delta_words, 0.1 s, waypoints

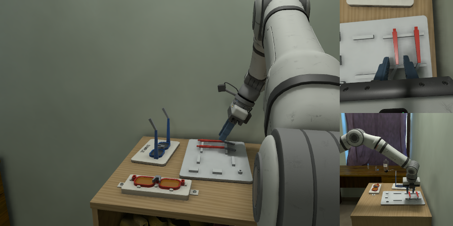R 183 343 920, -45 89 8, 16 0 99, 30. Base. Camera 1310, 0 27 96, 100 0 0

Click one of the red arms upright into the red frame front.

R left 21 down 28 away 2 tipaway 0 B499500499
